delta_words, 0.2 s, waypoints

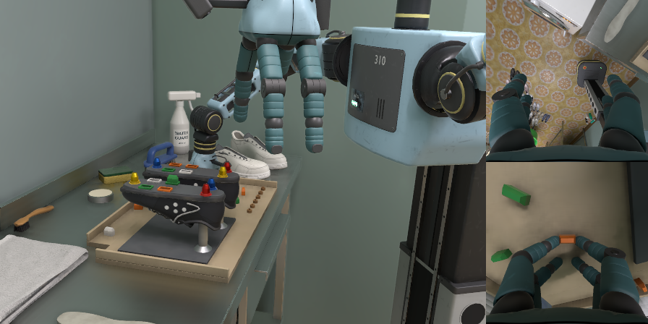R -98 486 1290, -5 100 4, -62 0 -79, 19, tips 19 -17 131, 19 18 131, -19 15 131, -19 -15 131. L 34 101 485, 0 100 0, -23 0 97, 112, tips 19 66 131, 19 -66 131, -19 -66 131, -19 66 131. Base. Camera 1413, 1 28 96, 100 -3 0

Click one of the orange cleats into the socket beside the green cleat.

R left 1 down 2 away 1 tipaway 0 open 11t500494500i500505500m500505500r500494500 L left 1 tipaway 0 B500500500
